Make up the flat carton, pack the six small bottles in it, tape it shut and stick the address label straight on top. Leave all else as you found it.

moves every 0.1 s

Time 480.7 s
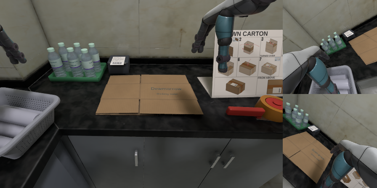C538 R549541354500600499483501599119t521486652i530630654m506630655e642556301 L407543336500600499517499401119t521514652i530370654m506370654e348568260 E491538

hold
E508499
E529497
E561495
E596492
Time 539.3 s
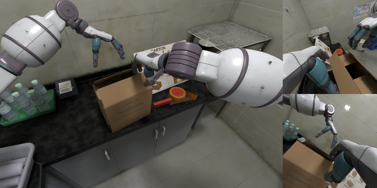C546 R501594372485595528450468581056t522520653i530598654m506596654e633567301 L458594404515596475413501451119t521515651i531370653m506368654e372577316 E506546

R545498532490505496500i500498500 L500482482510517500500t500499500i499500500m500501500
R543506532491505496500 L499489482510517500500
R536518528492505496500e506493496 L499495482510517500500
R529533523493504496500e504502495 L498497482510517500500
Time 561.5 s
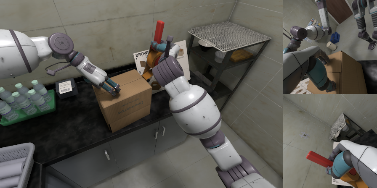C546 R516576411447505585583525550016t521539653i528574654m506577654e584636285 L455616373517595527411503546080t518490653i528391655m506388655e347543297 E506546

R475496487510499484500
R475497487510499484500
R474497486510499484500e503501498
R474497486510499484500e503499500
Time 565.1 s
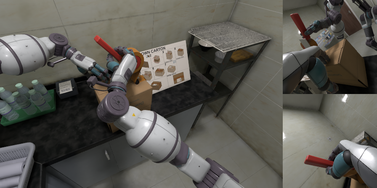C546 R470573382450503587581468548018t520538653i529573654m506580654e564642284 L440622398539592504416534543092t521497653i529384654m506387654e360556312 E506546

hold
hold
Li501505500
Li501506501
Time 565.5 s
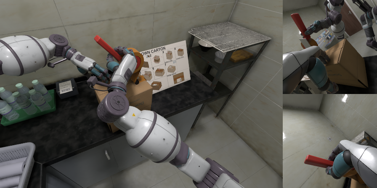C546 R470573382450503586581468548018t520538653i529573654m506580654e564641284 L440622398540592504416535542092t521497653i529383654m506387654e360557312 E506546

R496506500
R487507495498500501500 Li501507501
R477507489
R471506485498501500500e475505497 Li500508501
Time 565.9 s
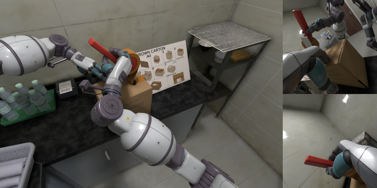C546 R465574379450504587581467548018t520538653i529573654m506581654e560642283 L440622398540592503416535542092t521497653i530384654m506387654e360557312 E506546

R469506484499501500500e473504497 Li500508501
R468506484e473504496 Li500509501
R468507484498500501500e472504494
R468506483498500500500e474501499 Li500510501
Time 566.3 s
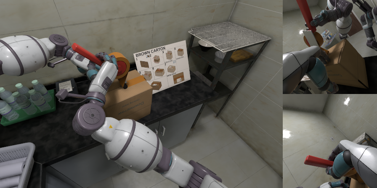C546 R452574370451504587580464547018t520538653i529573654m506581654e550643282 L440622398540592503416535542092t521497653i530384654m506387654e360557312 E506546

R467506482499500500500e482493511 Li500510501
R467506483499500500500e488484524 Li500511501
R468506485499500500500e491477531
R469507485499500499500e491474533 Li501511501
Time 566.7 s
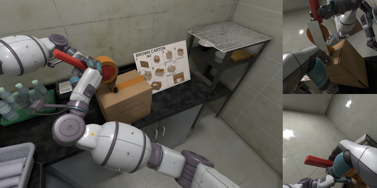C546 R439576363452504587579460546018t520538653i529573654m506581654e546637291 L440622398540592504416535542091t521497653i530385654m506387654e360557312 E506546

R470508485500500497500e491473531
R473509486501499495500e491475527 Li500511501
R475510488502499494500e490481519
R476510488502499494500e487490510 Li500511501
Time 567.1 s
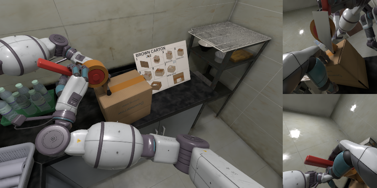C546 R430578357452504588576451544018t520538653i529573654m506581654e543627302 L440622398540592503416535542091t521497653i530386654m506387654e360557312 E506546

R475509487502500494500e483496502
R475509486503500494500e482499499 Li501512501
R478509489504499493500e487498501
R483509492505499491500e495496504
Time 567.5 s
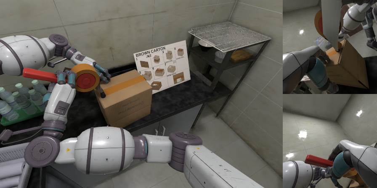C546 R420582351452504588568438539018t521538653i529573654m506580654e538625304 L440621398540591503416535542090t521497653i529386654m506387654e360557312 E506546

R489507496505499489500e502498502
R493507498506499488500e506504496
R495507498507499487500e509506496
R495507498507499487500e510500502 Li501511501
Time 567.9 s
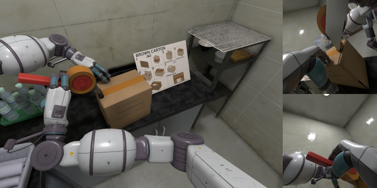C546 R417584349453504588557425534017t524538653i529573654m506577654e539625304 L440621398540591503416535542090t521497653i530387655m506387654e360557312 E506546

R495507499507499487500e511497504
R495507499507499487500t513534486m500489495e511502498
R495508498507500486500e511509492
R496507498508500486500t510534486m500491496e510512489
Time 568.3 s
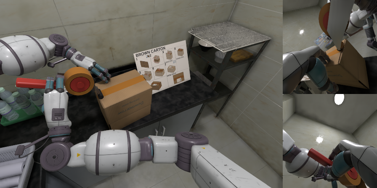C546 R415587348453504588537410524015t528538653i529574654m505574653e543625304 L440621398540591503416535542090t521497653i530387655m506387654e360557312 E506546

R496507499508499486500e512507494
R496508499508499486500t507534487m500494497e513499502
R495508499508499487500t505533487e512491509
R495508499508499486500e511488512
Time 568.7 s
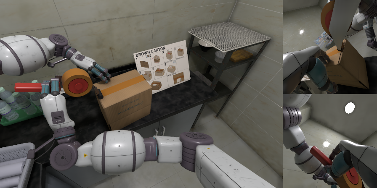C546 R413590347453502588519403513014t531539653i528575654m505572652e548626304 L440621398540591504416535542090t521497653i530387655m506387654e360557312 E506546

R495507499507499487500t502532487i501477491m501496498e511488511
R496506499506499488500e510489510
R497505499504499491500t499532487m501498499e507492508
R499503500502500495500 Li500511501
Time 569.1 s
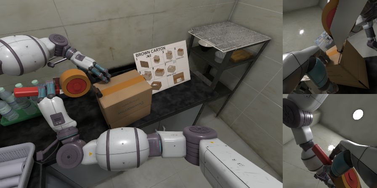C546 R412592346453503588504400505013t534540653i529576654m506570651e551621308 L440621398540591503416535542090t521497653i530387655m506387654e360557311 E506546

Rt496532487i500476490
Rt495532487
hold
R499501501t493532488
R492509497502500497500
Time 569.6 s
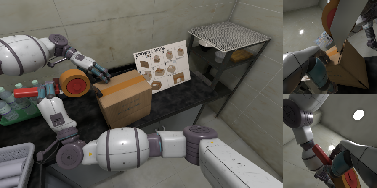C546 R411592346453503588504400505013t533540653i529576654m506571651e552621308 L440621398540591503416535542090t521497653i530387655m506387654e360557311 E506546

R485516492504500494500t492532488m500499500
R482518491504500494500 Li501511501
R485513492503500496500t492532487
R488511494502500497500e492507492
